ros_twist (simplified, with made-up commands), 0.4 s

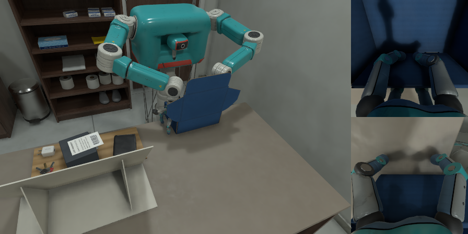R 505 -169 833, 0 4 -100, -72 70 3, 95, tips 0 -55 123, 55 0 123, 0 53 123, -54 0 123. L 488 56 855, 0 -1 -100, -71 -71 1, 20, tips 0 18 126, 18 0 125, 0 -16 131, -16 0 131. Base. Camera 1186 -490 1531, -68 33 -65, 39 92 6

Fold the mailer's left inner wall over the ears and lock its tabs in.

right_twist: {linear: {x: 0.000, y: 0.000, z: 0.000}, angular: {x: 0.00, y: 0.00, z: 0.00}}
right_gripper: {position: 0.101}
right_thumb: {thumb_x: 0.000, thumb_y: 0.000, thumb_z: 0.000}
right_index: {index_x: 0.000, index_y: 0.000, index_z: 0.000}
right_middle: {middle_x: 0.000, middle_y: 0.003, middle_z: 0.000}
right_ring: {ring_x: -0.003, ring_y: 0.000, ring_z: 0.000}
left_twist: {linear: {x: -0.002, y: 0.002, z: -0.018}, angular: {x: 0.00, y: 0.00, z: 0.00}}
left_gripper: {position: 0.004}
left_thumb: {thumb_x: 0.000, thumb_y: 0.000, thumb_z: 0.000}
left_index: {index_x: 0.000, index_y: 0.000, index_z: 0.000}
left_middle: {middle_x: 0.000, middle_y: 0.000, middle_z: 0.000}
left_ring: {ring_x: 0.000, ring_y: 0.000, ring_z: 0.000}
cmd_vel: {linear: {x: 0.000, y: 0.000}, angular: {z: 0.000}}
